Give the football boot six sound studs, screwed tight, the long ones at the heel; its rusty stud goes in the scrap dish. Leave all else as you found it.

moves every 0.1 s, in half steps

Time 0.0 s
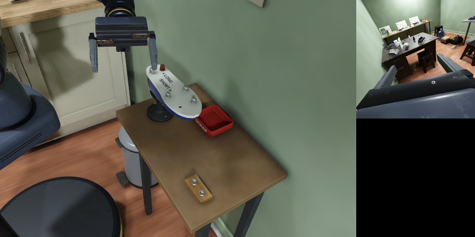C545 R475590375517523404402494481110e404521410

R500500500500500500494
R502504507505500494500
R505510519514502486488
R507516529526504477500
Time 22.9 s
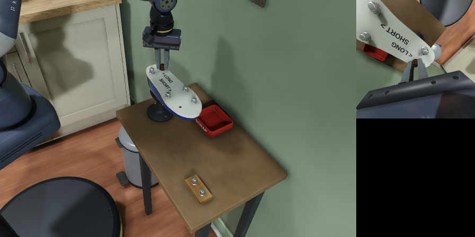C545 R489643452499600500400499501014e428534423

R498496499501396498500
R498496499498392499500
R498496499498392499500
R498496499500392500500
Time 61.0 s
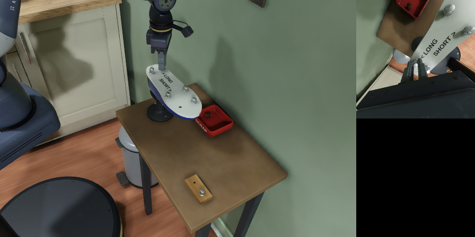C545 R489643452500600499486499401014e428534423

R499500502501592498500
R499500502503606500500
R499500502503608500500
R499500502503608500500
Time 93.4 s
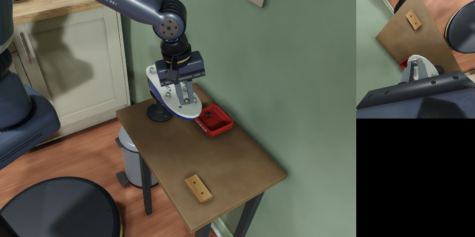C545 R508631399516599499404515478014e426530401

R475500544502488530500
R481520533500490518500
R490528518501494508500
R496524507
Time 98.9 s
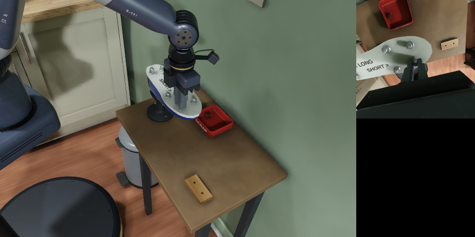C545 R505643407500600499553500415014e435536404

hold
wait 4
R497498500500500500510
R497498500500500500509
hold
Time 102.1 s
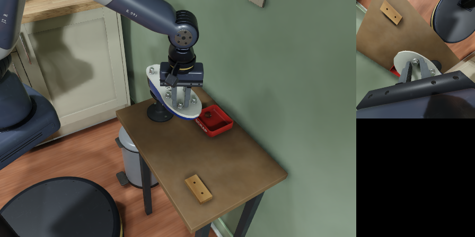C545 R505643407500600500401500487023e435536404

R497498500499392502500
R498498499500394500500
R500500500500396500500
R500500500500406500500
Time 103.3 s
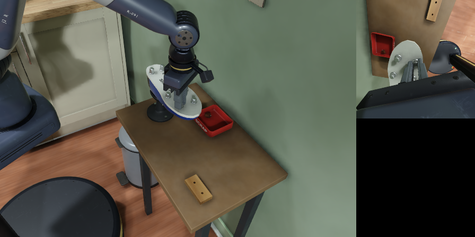C545 R505643407499600500454499411014e436537404

R500498503501530498500
R500498503501572498500
R499498502501598498500
R499498502501608498500
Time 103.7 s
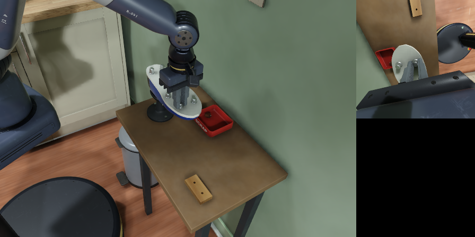C545 R505643407500600500415500448014e436537404

R499498502500606500500
R499498502500608500500
R499498502501606498500
R499498502501608498500
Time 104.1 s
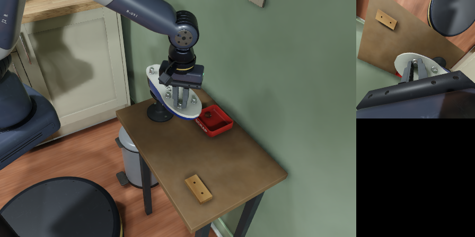C545 R505643407500600500401500517014e436536404

R499500502500606500500
R499500502501608498500
R499500502501608498500
R499500502501606498500
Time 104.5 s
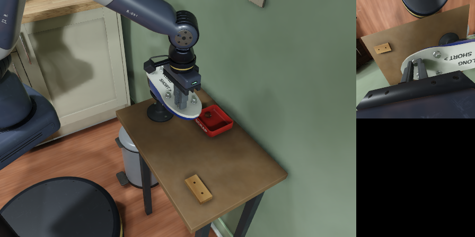C545 R505643407500600499452501588014e436537404

R499500502503608500500
R499500502503606500500
R499500502501606498500
R499500502500606500500
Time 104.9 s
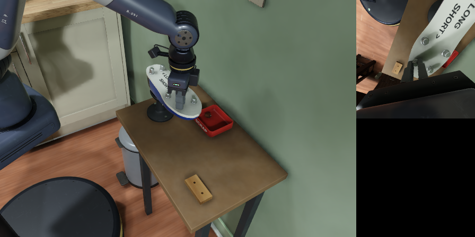C545 R505643407500600499521501598014e436537404

R497500503501606498500
R497500503501608498500
R497500503503606500500
R497500503503606500500
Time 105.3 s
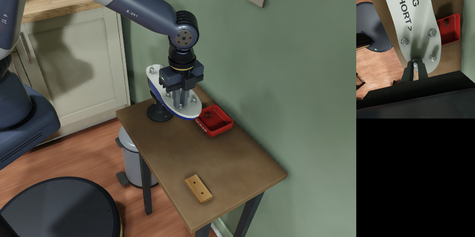C545 R505643407500600499590500544014e436537404

R497500503503608500500
R499500504501606498500
R500500503501608498500
R500500503501608498500
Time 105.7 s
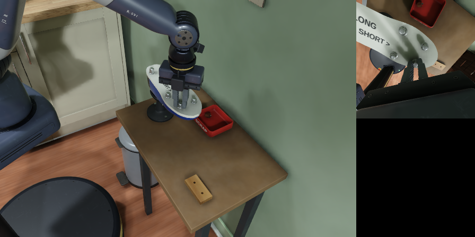C545 R505643407500600499594500466014e436537404

R500500503501608498500
R500500503501606498500
R500500503501580498500
R500500503501538498500
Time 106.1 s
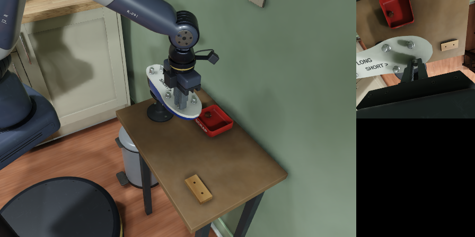C545 R505643407499600499554500416014e436537404

hold
hold
R499500502500500500500
hold
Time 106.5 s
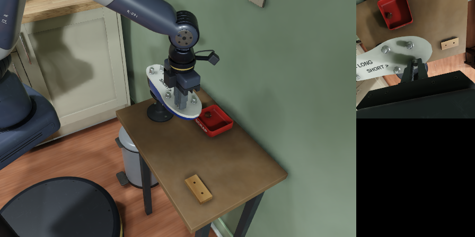C545 R505643407499600499552500415014e436537404

hold
hold
R500500500500498500510
R500500500500498500509
hold
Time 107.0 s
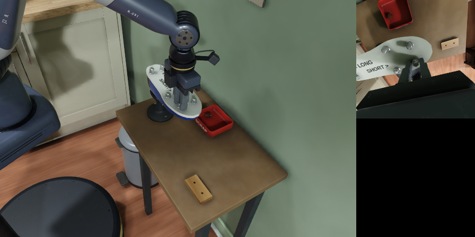C545 R505644407499600499553500415023e436537404

hold
R497498500501494498500
R499498502501458498500
R499500502500418500500
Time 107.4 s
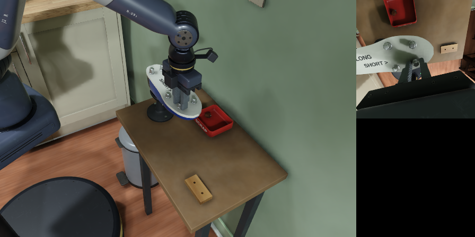C545 R505643407500600500570500429023e436537404

R499500502500396500500
R499500502500394500500
R498498499500394500500
R498498499500394500500
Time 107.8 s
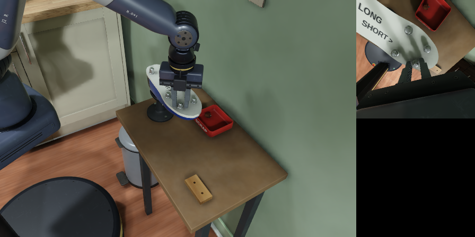C545 R505644407500600500600500491023e436537404

R498498499500394500500
R499500502500394500500
R499500502500396500500
R500500500498392499500
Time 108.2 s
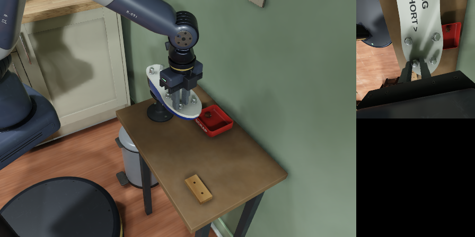C545 R505644407500600500569500573023e436537404

R498498499498394499500
R497498500499394502500
R497498500499392502500
R500500500498394499500
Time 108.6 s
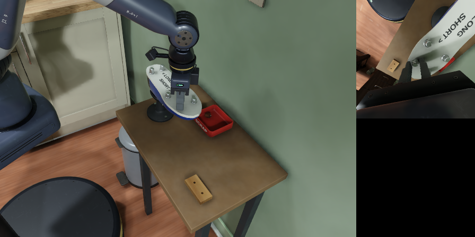C545 R505643407500600500495500600023e436537404

R500500500498394499500
R498500499500394500500
R498498499500392500500
R498498499498392499500
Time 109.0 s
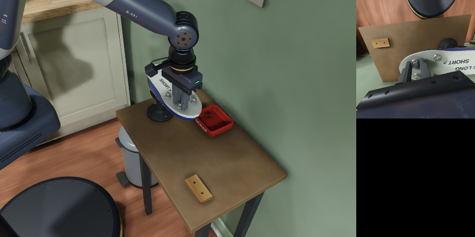C545 R505643407500600500424500565023e436537404

R499498502498394499500
R499500502499394502500
R497500500499392502500
R498500499498396499500
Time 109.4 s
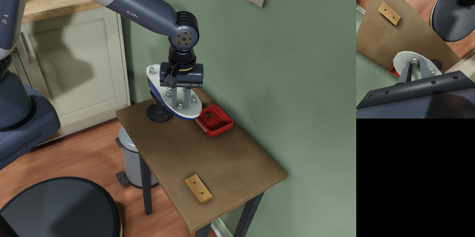C545 R505644407500600500400500491023e436537404

R500498500500394497500
R500498500500394500500
R498498499500392500500
R498500499498398499500
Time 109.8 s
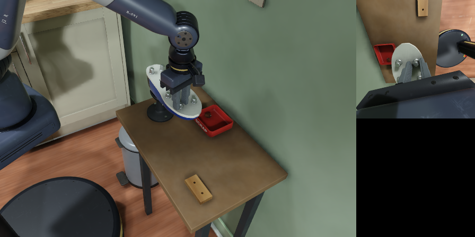C545 R505644407500600501437501422023e436537404

R497500500498434499500
hold
R500498500500496500500
R500498500
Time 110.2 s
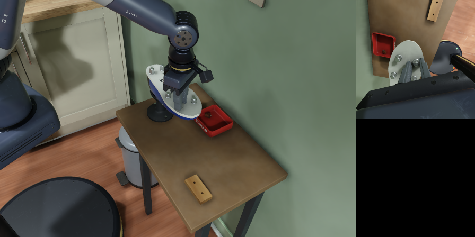C545 R505644407500600500454500411023e436537404

hold
R497500500500500500477
hold
hold
hold
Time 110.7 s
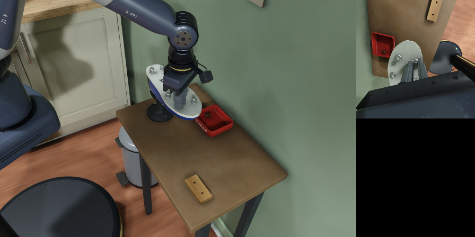C545 R505644407500600500454500411014e436536404

R500498503501506498500
R500498503501542498500
R500498503503582500500
R500498503503604500500
